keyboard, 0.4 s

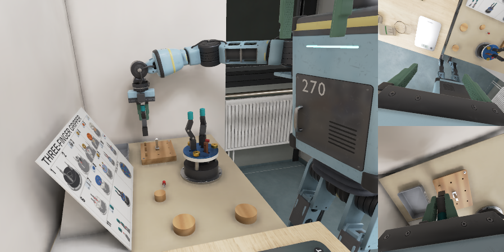R -211 315 1040, 1 100 0, 99 -1 12, 19. L 204 -7 450, 0 100 0, -29 0 96, 110. Base. Camera 473, -1 33 94, 100 4 0

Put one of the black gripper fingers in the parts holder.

R> a6 f26 w12 q4 x19
